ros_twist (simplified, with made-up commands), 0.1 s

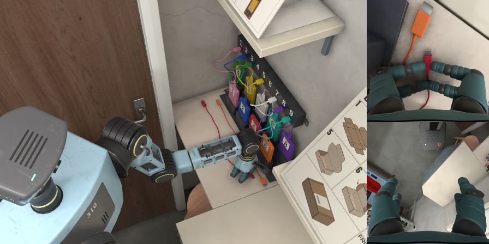R 331 -82 565, 0 0 -100, 0 100 0, 112, tips 19 -66 131, 19 66 131, -19 66 131, -19 -66 131. L 310 544 -11, 3 -1 -100, -22 -98 0, 6, tips 19 11 106, 19 -11 106, -19 -6 103, -19 5 103. Base. Camera 502 -124 1240, -34 50 -80, 87 49 -6

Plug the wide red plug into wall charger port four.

right_twist: {linear: {x: 0.000, y: 0.000, z: 0.000}, angular: {x: 0.00, y: 0.00, z: 0.00}}
right_gripper: {position: 0.112}
right_thumb: {thumb_x: 0.000, thumb_y: 0.000, thumb_z: 0.000}
right_index: {index_x: 0.000, index_y: 0.000, index_z: 0.000}
right_middle: {middle_x: 0.000, middle_y: 0.000, middle_z: 0.000}
right_ring: {ring_x: 0.000, ring_y: 0.000, ring_z: 0.000}
left_twist: {linear: {x: -0.001, y: -0.001, z: 0.011}, angular: {x: 0.00, y: 0.00, z: 0.00}}
left_gripper: {position: 0.000}
left_thumb: {thumb_x: -0.001, thumb_y: 0.009, thumb_z: 0.009}
left_index: {index_x: 0.000, index_y: 0.000, index_z: 0.000}
left_middle: {middle_x: 0.000, middle_y: 0.000, middle_z: 0.000}
left_ring: {ring_x: 0.000, ring_y: 0.000, ring_z: 0.000}
cmd_vel: {linear: {x: 0.000, y: 0.000}, angular: {z: 0.00}}
